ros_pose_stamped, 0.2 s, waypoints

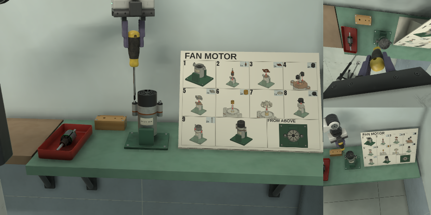R 696 -289 306, 0 0 -100, 31 -95 0, 32. Camera -285 -422 472, 94 5 -34, 6 -100 0
pose: {position: {x: 0.6962, y: -0.2893, z: 0.3061}, orientation: {x: -0.987, y: -0.159, z: -0.001, w: 0.002}}
gripper: {position: 0.0321}

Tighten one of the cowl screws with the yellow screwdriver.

pose: {position: {x: 0.6964, y: -0.2900, z: 0.3061}, orientation: {x: -0.913, y: -0.408, z: -0.001, w: 0.003}}
gripper: {position: 0.0231}
